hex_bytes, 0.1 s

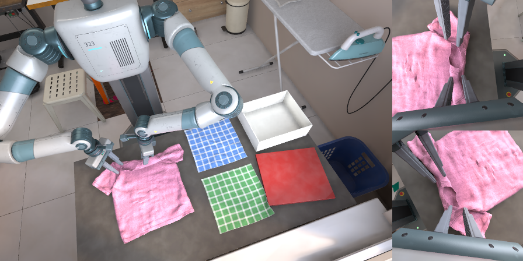R -436 994 434, 20 98 -4, -32 2 -95, 33. L -315 1003 477, -24 97 -10, -38 0 93, 26. Base. Camera 1048, -6 85 53, 100 7 0

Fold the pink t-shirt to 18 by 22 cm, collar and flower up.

7F77FD8437FA7FC7FEC177F57FE837800800800CB8800800800
